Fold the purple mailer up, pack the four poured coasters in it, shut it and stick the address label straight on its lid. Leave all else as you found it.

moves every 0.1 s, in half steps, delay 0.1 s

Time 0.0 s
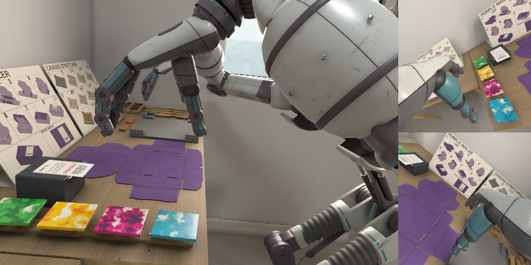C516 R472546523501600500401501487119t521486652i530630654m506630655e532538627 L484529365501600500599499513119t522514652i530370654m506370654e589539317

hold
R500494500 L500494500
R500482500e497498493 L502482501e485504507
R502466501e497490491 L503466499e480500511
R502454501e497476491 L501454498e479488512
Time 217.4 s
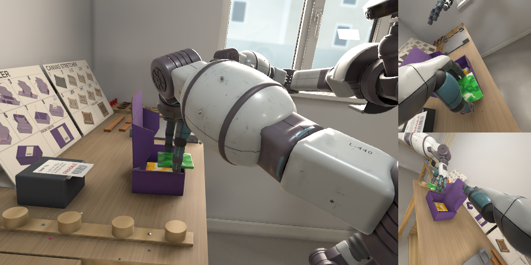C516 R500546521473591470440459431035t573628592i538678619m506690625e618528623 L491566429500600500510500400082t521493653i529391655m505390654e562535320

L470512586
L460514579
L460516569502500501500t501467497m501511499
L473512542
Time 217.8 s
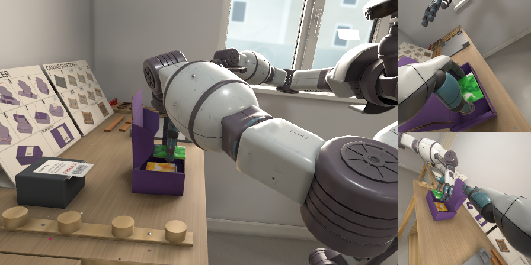C516 R500546521473591470440459431035t573628592i538678619m506690625e618528623 L485569448500600500505500400082t521493653i529391655m505390654e550537336

hold
hold
hold
hold
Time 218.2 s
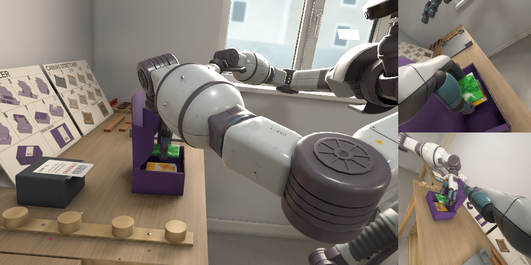C516 R500546521473591470440459431035t573628592i538678619m506690625e618528623 L482570454500600500505500400082t521493653i530391655m506390654e547538341

L499500502
hold
L499500502
hold
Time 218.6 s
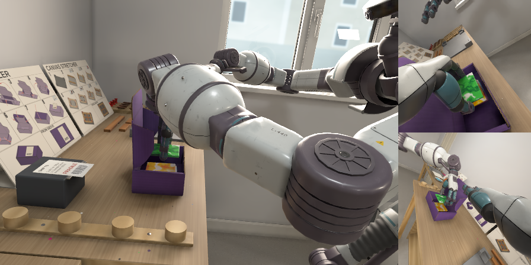C516 R500546521473591469440459431035t573628592i538678619m506690625e618528623 L481570454500600500505500400082t521493653i530391655m506390654e547538341

hold
L498520511
L497542522e494514515
L498554520e498518513
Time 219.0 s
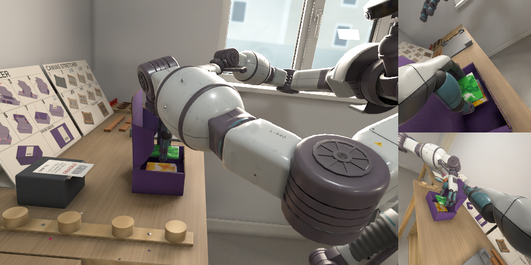C516 R501546521473591470440459431035t573628592i538678619m506690625e618528623 L481573455500600500505500400082t521493653i530391655m506390654e547539342

L499550509e503520507
L500542500e506518502
L501532498
L500514500
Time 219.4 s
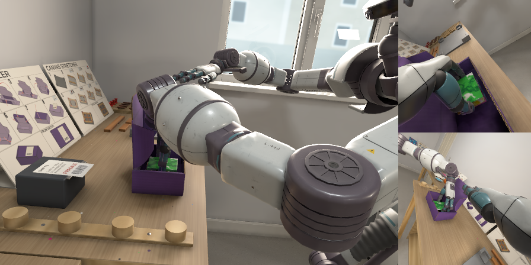C516 R500546521473591469440459431035t573628592i538678619m506690625e618528623 L481583457500600500505500400082t521493653i530391655m506390654e547543343

hold
hold
hold
L500500500500500500500
hold
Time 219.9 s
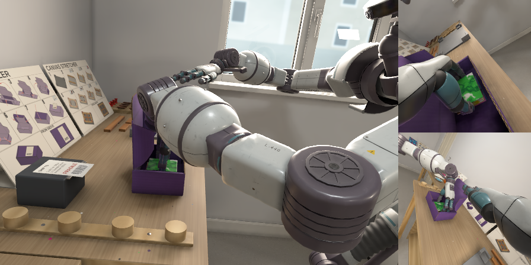C516 R500546521473591469440459431035t573628592i538678619m506690625e619528623 L481584457500600500505500400082t521493653i530391655m506390654e547543344

hold
hold
hold
L500500500500500500500
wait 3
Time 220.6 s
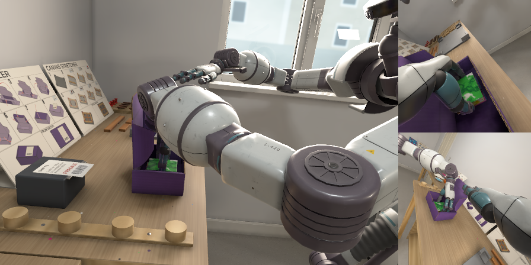C516 R500546521473591469440459431035t573628592i538678619m506690625e619528623 L481584457499600499505499400082t521493653i530391655m506390654e547543344

R487498462499504502500 Lt502475499i500516500m500508500
R475496424496508502500 L500496500t500492500i500505500m500503500
R468498405495510504500 L498470499503502499500t500501500i499500500m500500499
R467496404497512505500 L499440494i500499500m500499500
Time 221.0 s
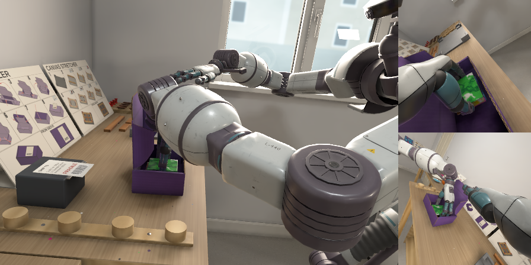C516 R497545511471591469438458434035t573628592i538678619m506690625e612532620 L481583457500600499505499400083t521494653i530390655m506389655e547543344

R470494406497510505500 L509424480
R471492407495510507500 L519428462t500499500i500499500m500499500
R470494406495510507500 L526444440t500502500i500497500m500497500e524470448
R468496405495512507500e419544437 L532462425t500507500i500493500m500494500e537476436
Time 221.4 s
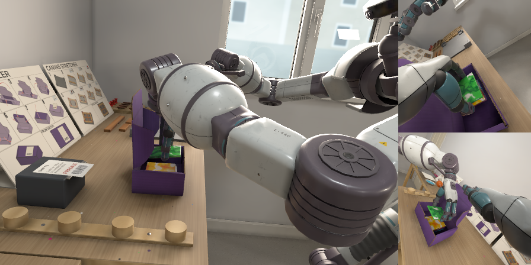C516 R490545491466589469434454441035t573628592i538678619m506690625e595543610 L483569452499600500504500400086t521495653i530389655m506388654e548538340

R465496406497512505500 L538478417t500510500i500491500m500491500e548486431
R470494414498510506500 L537490421t501508500i500493500m500493500
R481496446498506506500 L524498451i500496500
R494498481
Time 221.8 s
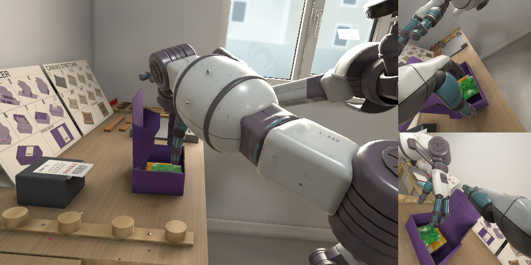C516 R483544472462587470431451446035t573628592i538678619m506690625e578551596 L491564435499600501504501400106t521506653i530379655m506379654e557534326

hold
L501500506
R500500500500500500500 L500500500
hold
